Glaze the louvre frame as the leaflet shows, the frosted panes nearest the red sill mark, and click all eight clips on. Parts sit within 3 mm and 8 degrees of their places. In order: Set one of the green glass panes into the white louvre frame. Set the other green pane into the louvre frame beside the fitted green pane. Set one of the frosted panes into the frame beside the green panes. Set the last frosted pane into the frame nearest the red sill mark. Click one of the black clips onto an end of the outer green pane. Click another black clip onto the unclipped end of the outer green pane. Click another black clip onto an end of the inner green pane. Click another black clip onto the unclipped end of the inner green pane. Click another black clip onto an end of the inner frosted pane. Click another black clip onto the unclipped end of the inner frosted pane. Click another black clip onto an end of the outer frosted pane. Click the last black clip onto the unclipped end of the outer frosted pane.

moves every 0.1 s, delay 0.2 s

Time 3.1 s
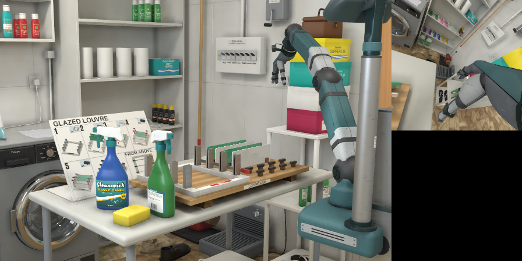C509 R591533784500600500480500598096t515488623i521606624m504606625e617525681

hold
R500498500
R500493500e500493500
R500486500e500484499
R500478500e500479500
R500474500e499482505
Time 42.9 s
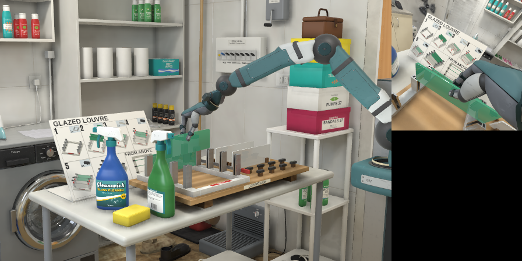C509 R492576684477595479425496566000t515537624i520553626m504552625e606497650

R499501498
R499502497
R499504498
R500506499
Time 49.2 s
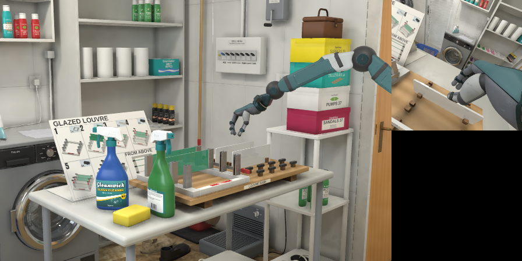C509 R543583753470593479431494572019t515530624i521564626m504563625e658506716

R498525498499500500500
R498527498
R499523499
R500518500500500501500
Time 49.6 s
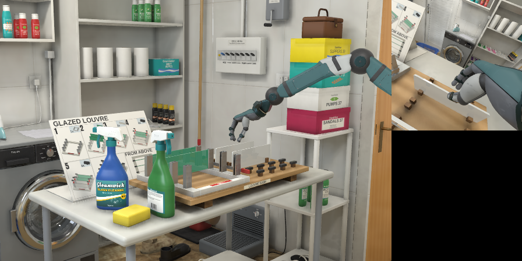C509 R543591752470593478431494572019t515530624i521564626m504563625e657508716

R501513500
R501511500
R500507500
hold
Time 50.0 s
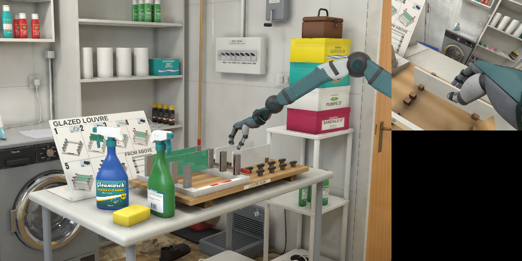C509 R543598752469593478431493572019t515530624i521564626m504563625e654511717

hold
Rt500505500i500494500m500496501
hold
Rt500505500i500493500m500495500
Rt500505500i500493500m500494500
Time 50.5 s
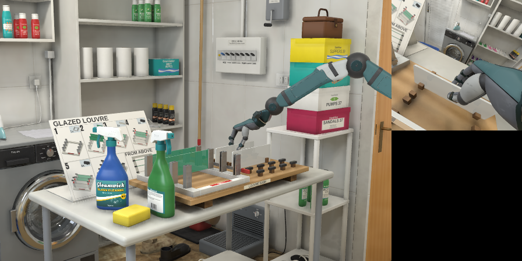C509 R543600752469593478431493572017t515531624i521563626m504563625e654512717

Rt500504500i500493500m500494500
Rt500505500i500494499m500495500
Rt500501500i500496499m500499500
Rt501505498i500495498m500499499
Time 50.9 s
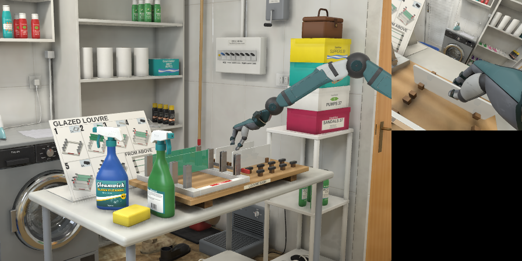C509 R543599752469593478431493572004t515537625i521555626m504556626e654512717

Rt501510496i500493497m500498498
Rt501511496i500492497m500497498
R500500500t501511496
Ri499492497
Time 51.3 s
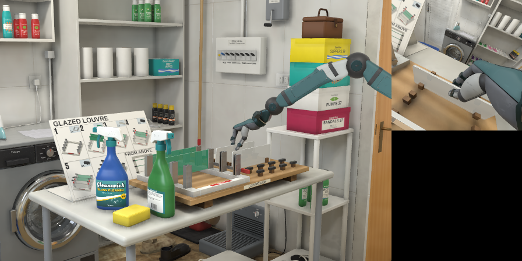C509 R543600752469593478431494572001t515537624i521553626m504554625e654512717

hold
R500496500
R500488500
R500478500500500500500
R501471500
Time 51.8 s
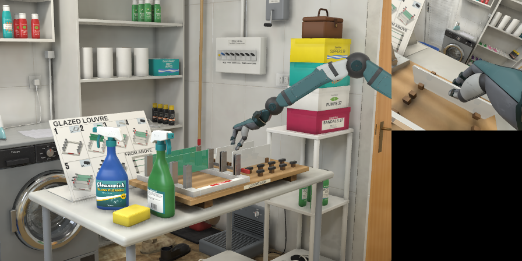C509 R543599752469593478431494572001t515538624i521553626m504554625e654512717

R500462500
R500454500
R505450496
R513454491499500500500
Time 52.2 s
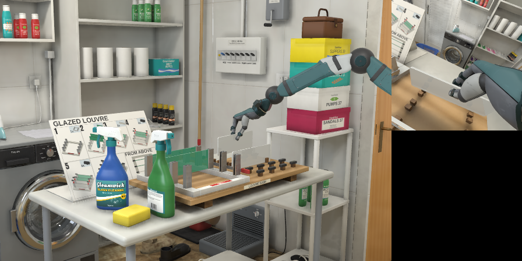C509 R543586752469593478431494572001t515538624i521553626m504554625e657508716

R525467483
R536484475498500501500
R542496471498501501500
R543499471498500501500
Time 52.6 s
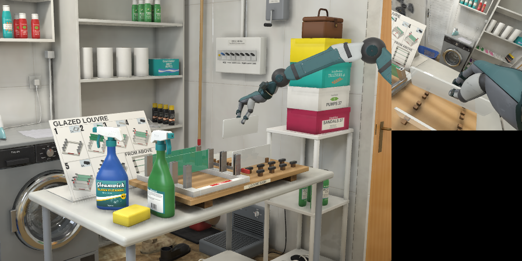C509 R550570748468592477431494572001t515538624i521553626m504554625e665498712

R536500475498500501500
R526500481
R515500488499500500500
R507500494
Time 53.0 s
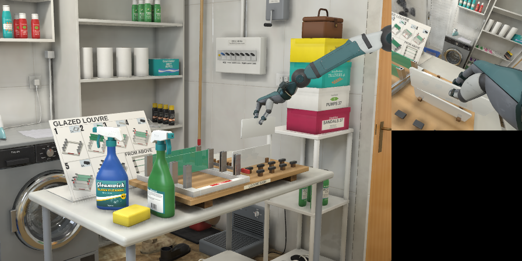C509 R566569737466591475432494573001t515538624i521553626m504554625e680487705

R502500498
hold
hold
R507500507499503500500
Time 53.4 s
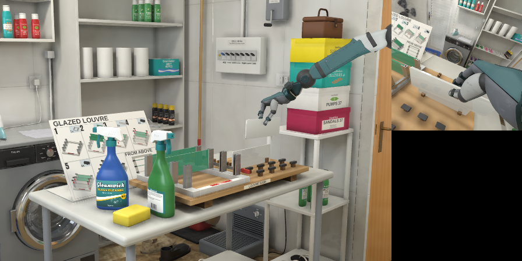C509 R569569735466590475432494573001t515538624i521553626m504554625e683485704

R515500515498506501500
R518499518498507501500
R515499515498506501500
R509500509
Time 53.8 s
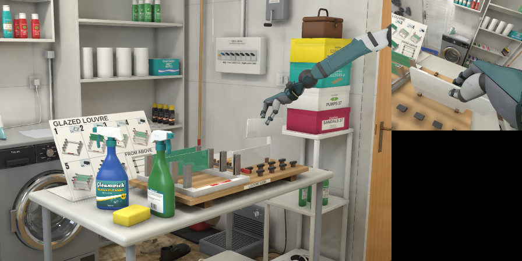C509 R573570739464590475436495576001t515538624i521553626m504554625e685484704

R503500504
hold
hold
hold
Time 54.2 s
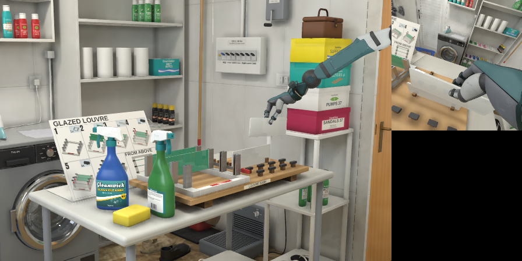C509 R575570742462589475439496579001t515538624i521553626m504554625e687483705

hold
R501499500
hold
Rt503510497i499492497m500496498
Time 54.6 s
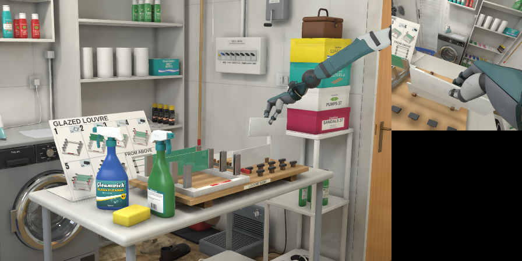C509 R575570742462589475439496579001t515538624i521553626m504554625e687484705

hold
hold
B502500500
B509500500
